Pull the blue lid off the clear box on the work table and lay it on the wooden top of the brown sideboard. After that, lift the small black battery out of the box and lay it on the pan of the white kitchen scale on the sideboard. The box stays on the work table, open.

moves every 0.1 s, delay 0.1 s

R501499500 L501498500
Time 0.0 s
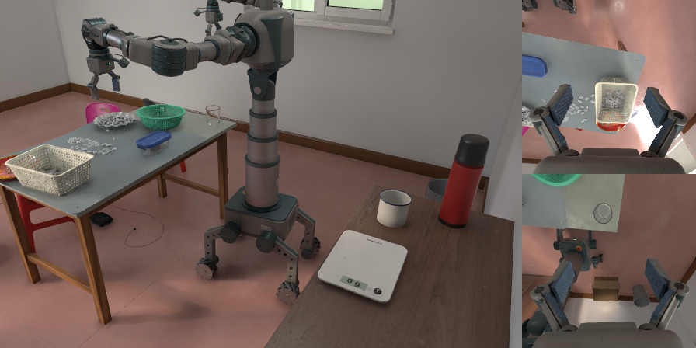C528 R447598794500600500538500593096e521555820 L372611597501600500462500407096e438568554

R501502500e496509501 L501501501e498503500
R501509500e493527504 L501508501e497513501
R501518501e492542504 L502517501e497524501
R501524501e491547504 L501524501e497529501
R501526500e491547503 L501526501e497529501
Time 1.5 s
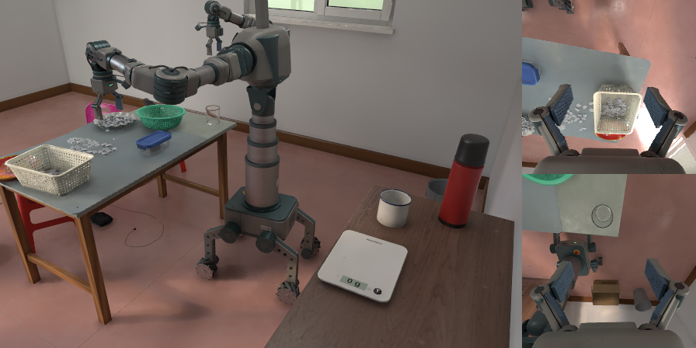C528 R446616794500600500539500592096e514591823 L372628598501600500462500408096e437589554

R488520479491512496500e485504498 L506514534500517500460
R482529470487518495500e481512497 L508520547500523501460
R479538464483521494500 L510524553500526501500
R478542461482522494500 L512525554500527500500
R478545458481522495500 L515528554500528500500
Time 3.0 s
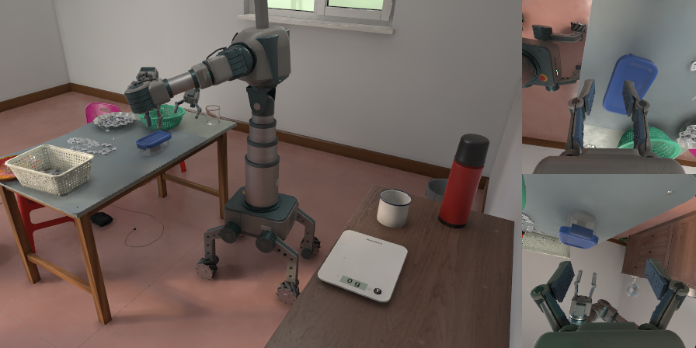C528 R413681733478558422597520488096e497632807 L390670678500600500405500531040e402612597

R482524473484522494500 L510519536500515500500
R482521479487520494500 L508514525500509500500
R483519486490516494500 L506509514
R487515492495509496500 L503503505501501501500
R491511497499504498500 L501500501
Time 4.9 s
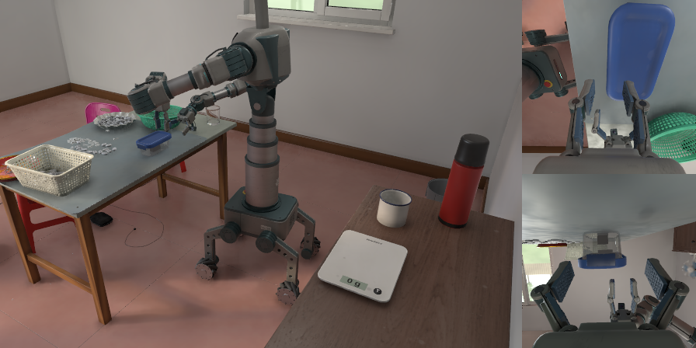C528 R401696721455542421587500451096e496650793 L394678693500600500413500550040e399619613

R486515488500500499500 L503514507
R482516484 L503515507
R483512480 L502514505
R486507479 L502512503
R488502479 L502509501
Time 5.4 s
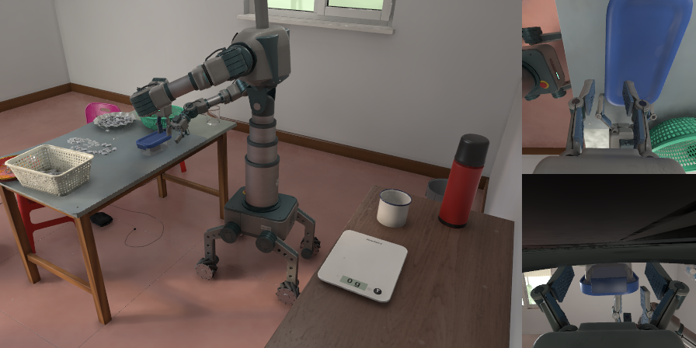C528 R393704713456542421587499451096e488654783 L395686696500600500413500550040e400623617

R489499480 L502505501
R492499484 L501501500
R496499489
R499498495 L501499500
R500498499
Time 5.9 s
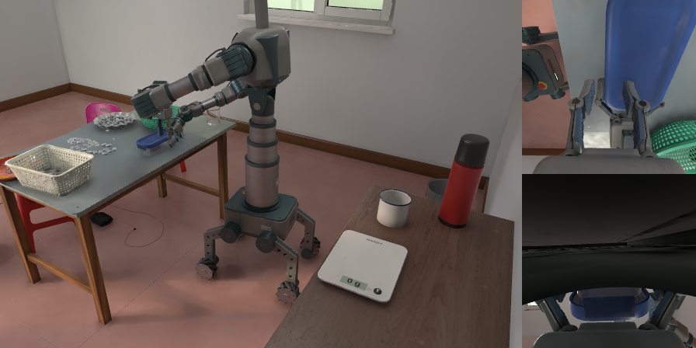C528 R388705705456542421587499451096e482655776 L395689697500600500413500550040e401624618

hold
R501498500500500500460
R501498500500500500460
R501498500500500501460 L501498500
R501498500500500501460
R501498500500500500460
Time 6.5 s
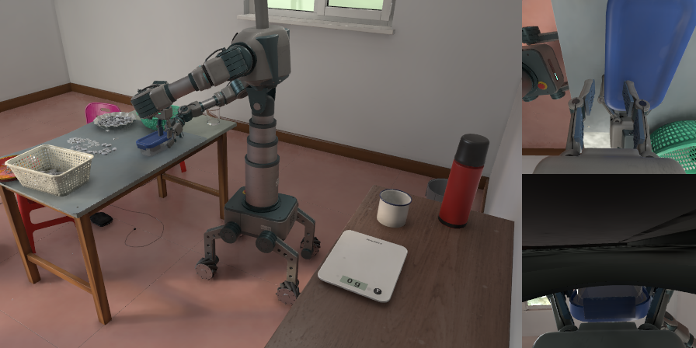C528 R388705705455542421587500451077e481655776 L395689697500600500413500550040e401624618

R501498500500500500490
R501498500500500500490
R501498500500500500490
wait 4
L501500500
L501502500500501500500
L501504500
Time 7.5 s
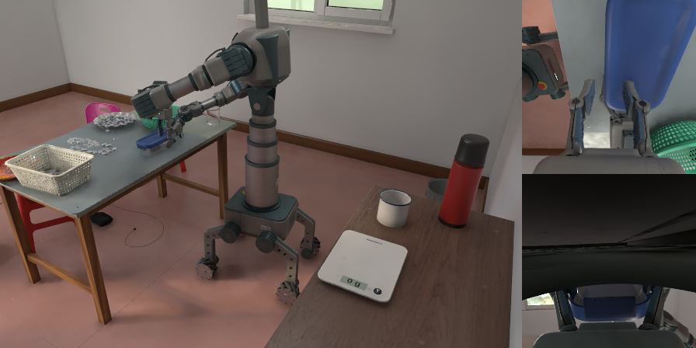C528 R388705705455542421587500451077e481655776 L395689697500600500413500550040e401624618

L501504500
L501504500
L501498500
hold
hold
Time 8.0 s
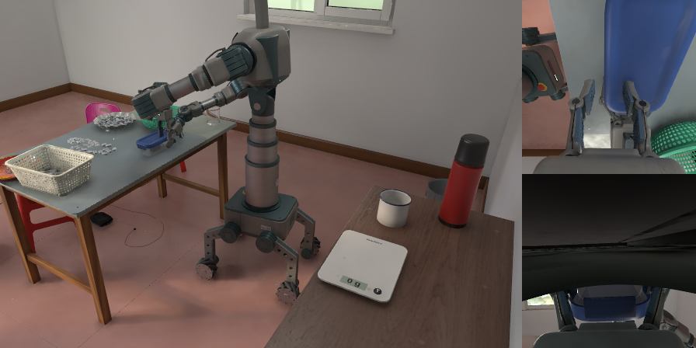C528 R388705705455542421587500451077e481655776 L395690697500600500414500551040e401625618

hold
hold
hold
L501499500500500500460
hold
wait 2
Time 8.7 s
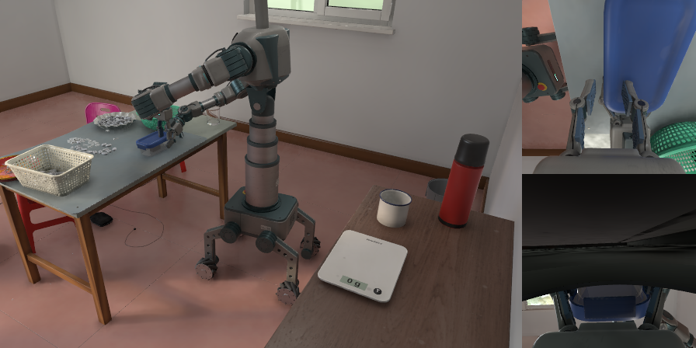C528 R388705705456542421587500451077e481655776 L395690697500600500414500551032e401625618

hold
hold
L500498500
R502499499 L500495500
L501491500
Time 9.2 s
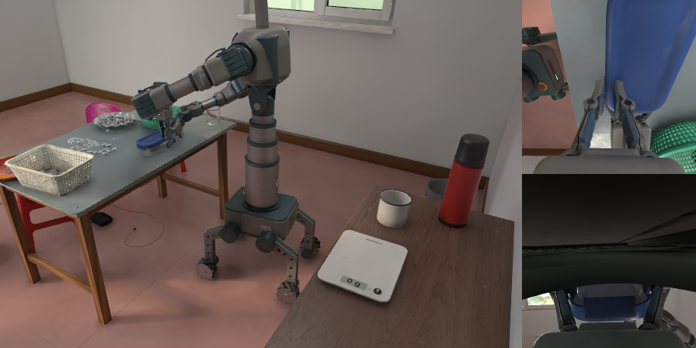C528 R387705705455542421587499450077e481655776 L395690697500600500414500551011e401625618

R502500500 L501487501
L501483501
L501484500
L500487500
L500492500
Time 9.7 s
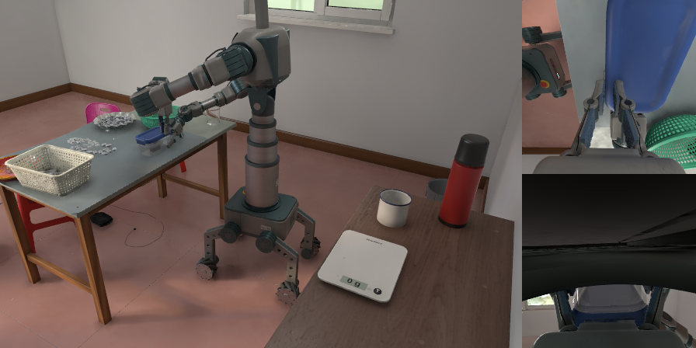C528 R388705705455542421587500451077e481655776 L395684697500600500414500551011e400623617

hold
hold
R501500500500500500519 L499495496
L497490492
L493482485
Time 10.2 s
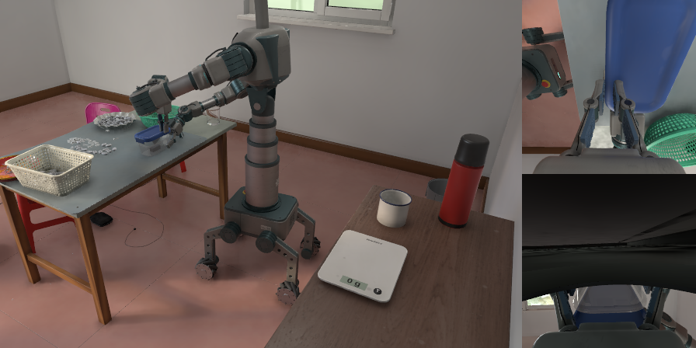C528 R388705705456543421587499451080e481655776 L395682695500600500414500551011e400622617

R501497501 L489473479
R503496503501500500500 L485461473
R505495507503500499500 L484452470
R509491516506500497500 L484448468
R513486523510498495500 L483448465
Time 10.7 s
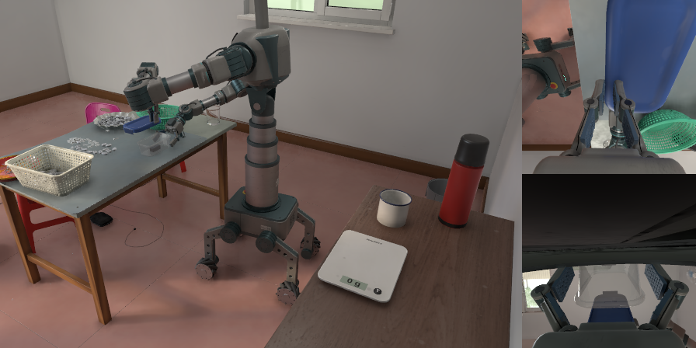C528 R389704707456546423587500451096e482654778 L387663682500600501414499551011e399612605

R513478520514495493500 L482450461
R509471513518492492500 L481452458e509474470
R503468503520488492500 L481454456e510474473
R499468495521484493484 L483457458
R497475491521479497500 L487468468
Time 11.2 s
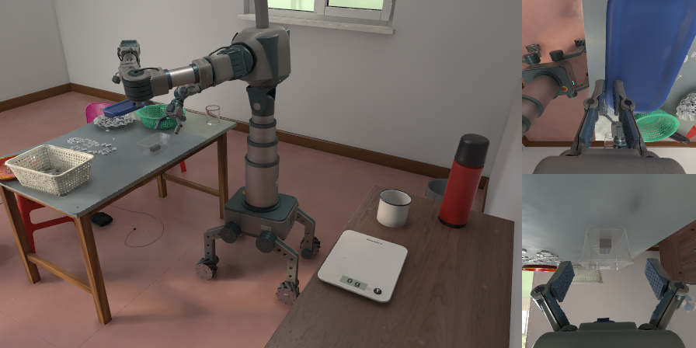C528 R393691713474572435593502464096e474634792 L377637660500600501414500551011e404598588

R495483489519476501500 L492479480
R495490488516474503500 L497489491
R495493488515472505500
R495495488514472506500
R494495488514472506500
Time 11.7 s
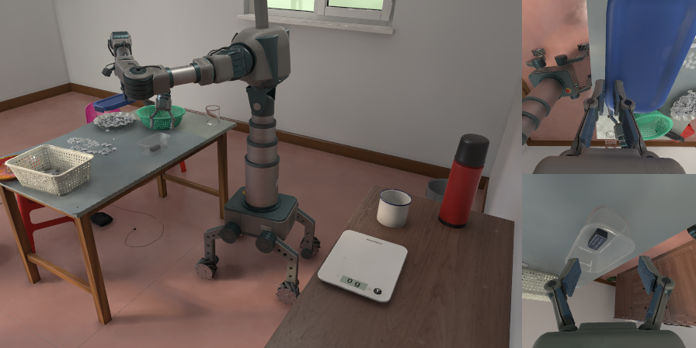C528 R389685707496589455599511513080e455621781 L373630652500600500414500551011e407594582

R494495489514473505500
R494494488514473505500
R495494488514473506500
R494494489514473506500
R494495489514474505500
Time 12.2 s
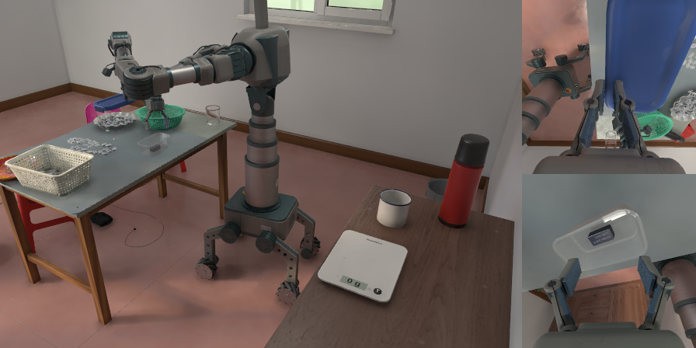C528 R386683700504598481577510563080e444613764 L373630652500600500414500551011e407594582

R494495490513475505500
R497496492510481504500
R498496495507488503500
R500497498503494502500
R501498500
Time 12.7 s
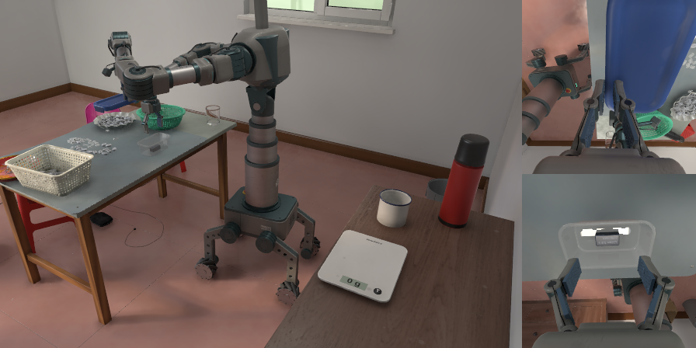C528 R383682696500600500549500587080e439608750 L373630652500600500414500551011e407594583

hold
L501498501
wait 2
R502498501
L502498501
R502498501
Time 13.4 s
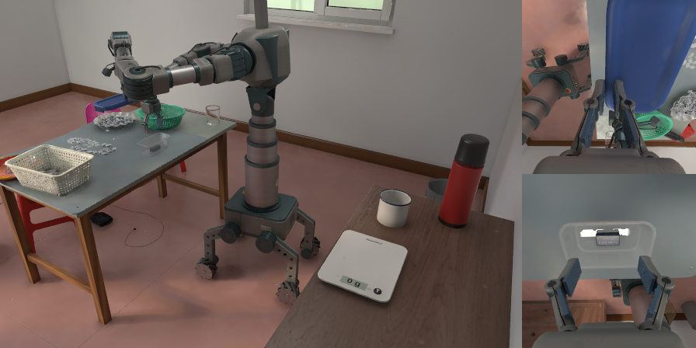C528 R383682696500600500549500587080e439608750 L373630652500600500414500551011e406594583

R502499501
L501498501
hold
R501503500500501500492
R501513500
R500524499500501500500
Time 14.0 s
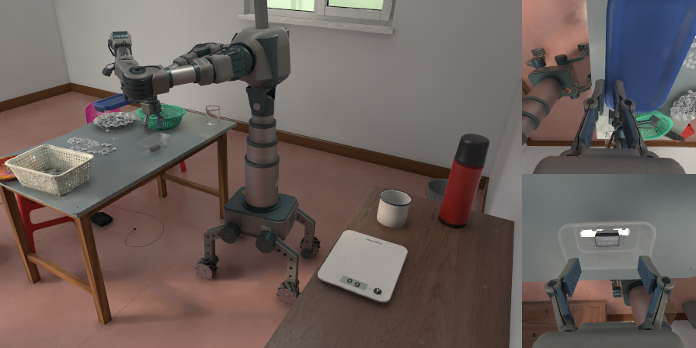C528 R383684696500600500550500587076e439608750 L373630653500600500414500551011e406594583

R500532499
R501534499500501501500
R501531500
R501523500
R501515501
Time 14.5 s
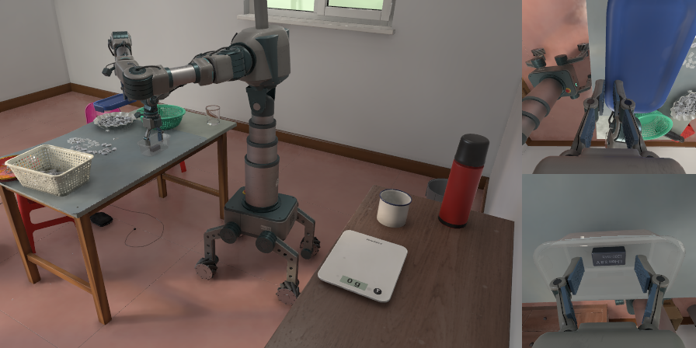C528 R382701695500600500551500586072e441617743 L373630652500600500414500551011e406594583

R502507500500500500460
R502502501500500500460
R501499501500500501460
R501498501500500501460
R502498501500500500490
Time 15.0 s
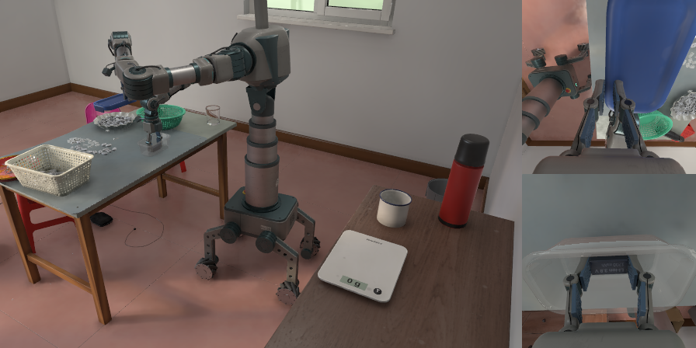C528 R382705695500600500551500586049e442620740 L373630652500600500414500551011e406594583

R502498501500500500490
R502494500500500500490
R502486501
R502474501
R502461501
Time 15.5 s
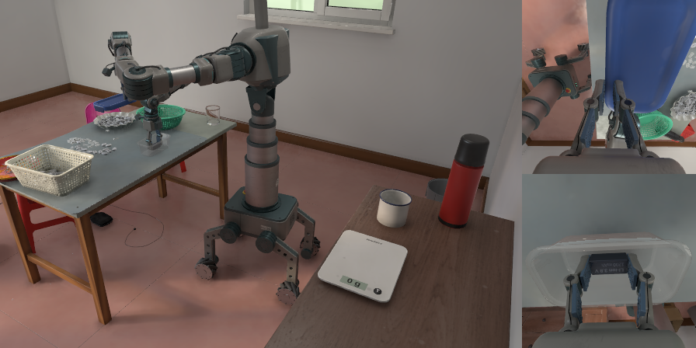C528 R382701696500600500551500586049e442619742 L373630652500600500414500551011e406594583

R507453506
R515452514
R523455524
R531459534
R537461539 L504498504
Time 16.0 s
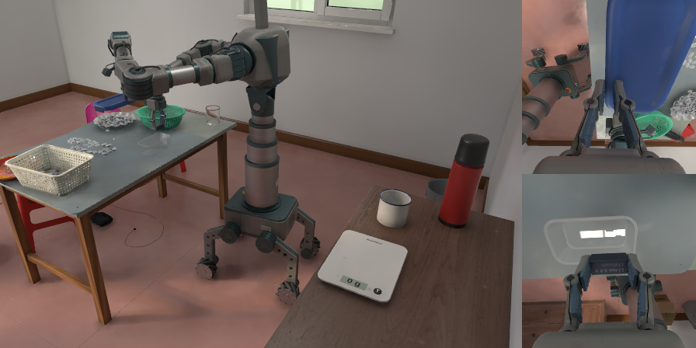C528 R389677703499600500551501586049e441605759 L373630652500600500414500551011e406594583

R539461541 L506498509
R540462542 L511498517
R539462541 L517498528
R538462540 L521498535
R537463540 L522498537e486499528
